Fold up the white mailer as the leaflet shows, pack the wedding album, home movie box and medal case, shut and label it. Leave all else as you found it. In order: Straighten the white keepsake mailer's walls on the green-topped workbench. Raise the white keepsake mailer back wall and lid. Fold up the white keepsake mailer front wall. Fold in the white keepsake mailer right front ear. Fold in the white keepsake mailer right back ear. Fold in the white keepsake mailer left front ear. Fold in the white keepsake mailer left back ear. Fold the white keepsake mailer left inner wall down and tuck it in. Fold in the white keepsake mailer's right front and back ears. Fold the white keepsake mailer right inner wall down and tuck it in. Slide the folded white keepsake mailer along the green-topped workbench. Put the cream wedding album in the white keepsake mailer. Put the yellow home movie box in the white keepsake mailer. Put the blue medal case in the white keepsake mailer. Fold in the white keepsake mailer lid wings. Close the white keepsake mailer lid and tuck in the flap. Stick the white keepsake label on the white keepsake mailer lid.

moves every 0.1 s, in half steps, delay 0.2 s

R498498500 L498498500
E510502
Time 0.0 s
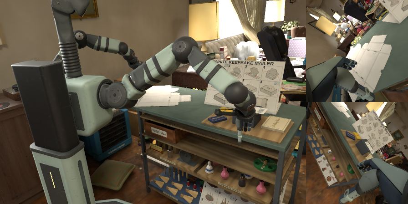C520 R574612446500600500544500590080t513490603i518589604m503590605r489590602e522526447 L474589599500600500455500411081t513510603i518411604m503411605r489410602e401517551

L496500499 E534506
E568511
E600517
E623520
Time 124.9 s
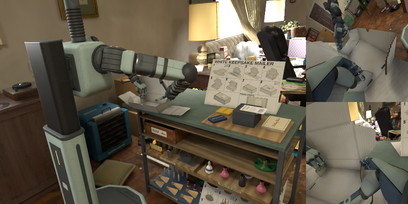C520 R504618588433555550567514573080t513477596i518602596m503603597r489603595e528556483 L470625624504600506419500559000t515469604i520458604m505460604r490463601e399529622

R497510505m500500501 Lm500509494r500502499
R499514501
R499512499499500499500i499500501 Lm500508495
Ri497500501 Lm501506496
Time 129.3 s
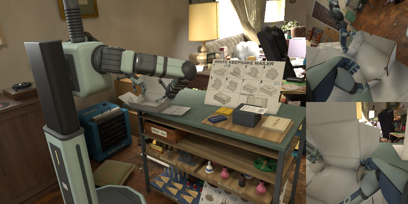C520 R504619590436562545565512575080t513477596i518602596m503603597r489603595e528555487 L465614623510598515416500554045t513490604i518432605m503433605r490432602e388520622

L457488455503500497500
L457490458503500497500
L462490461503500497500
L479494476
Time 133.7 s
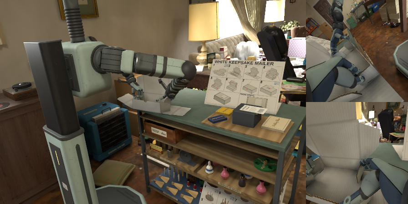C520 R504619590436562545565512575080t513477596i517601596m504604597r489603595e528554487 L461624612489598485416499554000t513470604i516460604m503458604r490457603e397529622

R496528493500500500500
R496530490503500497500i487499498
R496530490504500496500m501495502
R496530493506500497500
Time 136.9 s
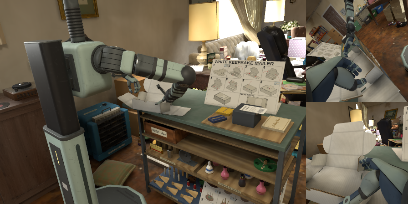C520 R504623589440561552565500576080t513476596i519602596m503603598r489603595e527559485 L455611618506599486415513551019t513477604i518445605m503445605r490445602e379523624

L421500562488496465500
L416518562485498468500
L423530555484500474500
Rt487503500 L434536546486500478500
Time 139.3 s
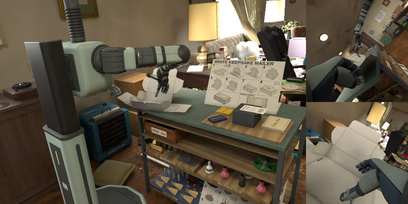C520 R500614602468593518549499587075t513494604i517582605m503582605r489583602e524540510 L424626642560574470434567533009t512471604i517449605m504449606r490449602e356566615

R483532520490500480500 L502510496
hold
R502500496
L502496496500500500500
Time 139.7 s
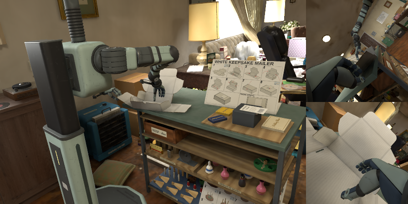C520 R496623609487599507547500588072t513497604i517581605m503582605r489583602e514542526 L424630642563571469436570532010t512471604i517449605m504449605r490449602e359572613

L500498497
hold
hold
hold
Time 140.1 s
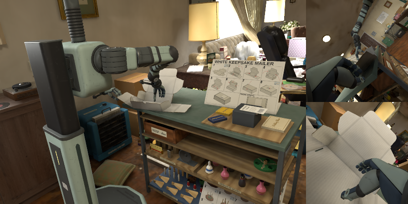C520 R496623609488599507548500588072t513497604i517581605m503582605r489583602e514542527 L424630642563571469436571531010t512471604i517449605m504449605r490449602e360572613

L500496494
R502498496 L499496493
hold
R502498496
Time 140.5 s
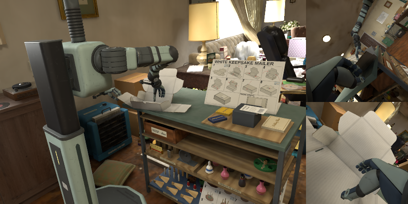C520 R496623609488599507548500588072t513497604i517581605m503582605r489583602e514542527 L424630642563571469436571531010t512471604i517449605m504449605r490449602e359572613

hold
R500498497
R499512496
R497542494500498500500
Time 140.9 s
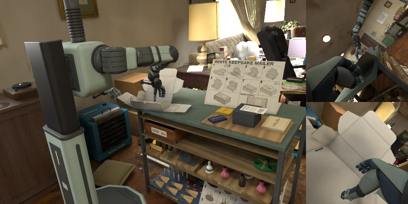C520 R496623609488599507548500588072t513497604i517581605m503582605r489583602e514542526 L424630641563571469436571531010t512471604i517449605m504449605r490449602e359572613

R497558494
R502546496
R500532497 L509496492
R500526497 L522498480
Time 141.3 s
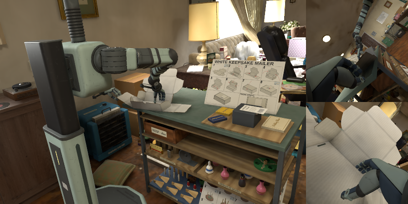C520 R496629608488599506547500588072t513497604i517581605m503582605r489583602e513546527 L424630641563571469436571531010t512471604i517449605m504449605r490449602e359572613

R499524496 L536488471501498499500
Rm501502501 L541464474499498499500
Rm501503502 L544444477497500497500
L542438478496500496500
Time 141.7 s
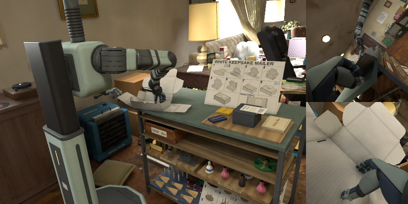C520 R496634609489599508547498588071t513497604i517581605m503580604r489583602e511549527 L428629638564571469437571531010t512472604i517449605m504449605r490449602e358570614

L547442474497500494500
Rm501505503 L554450470499500496500
Rt500502501 L561460467499500496500
Rm500506503 L567470464499500499500
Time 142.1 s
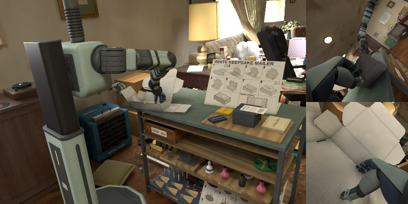C520 R496634609489599508547498588072t513496604i517581605m503579604r489583602e511549528 L436618634565569468438573530010t512472604i517449605m504450605r490449602e356560617

L571478463
Rm501507502 L576486462501500504500
Rm501508502 L561494469m499499500
Rt500502500 L532498485
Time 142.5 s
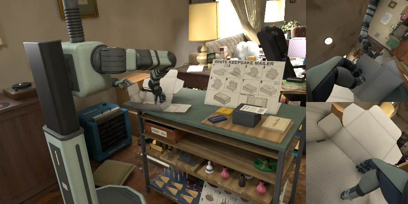C520 R496634609490599509548497588071t513496605i517581605m503579605r489583602e511549528 L451610625567567468440574529009t512472604i517449605m504450605r490449602e359555620

Rm501509501 Lm500499500
hold
Rm501509501
Rm501510501 L501500499
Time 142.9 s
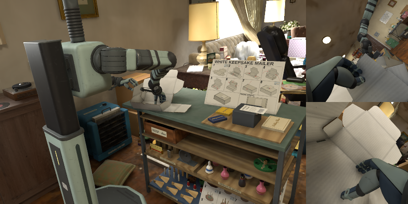C520 R496634609490599509548497588071t513497604i517581605m503579605r489583602e511549527 L459609621566568468439573530009t512472604i517450605m503449605r490449602e363554621

L499498501501500501500t500502500i501497500m500499500r500499500
Rm501511501 L478482514505500509500t500505500i501493500m500495500r500495500
L454466530510500520500t500508500i500488500m500491500r500492500
Rt499502501 L454460533513500526500t500510500i500489500m500488500r500491500
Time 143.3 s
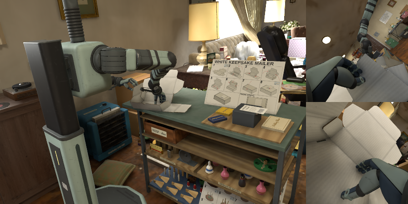C520 R496634609490599509548497588071t513497604i517581605m503580605r489583602e511549527 L458609622565569468438572530011t512473604i518449605m503449605r490448602e363554621

Rm501512501 L470462527513500529500t500511500i500490500m500486500r500490500
L490470522512502532500t500512500i500488500m500488500r500489500
Rt499501500m501512500 L506478522512502532500t500509500r500491500e511456506
Rm501512500 L519488521511502533500i500496500m500497500
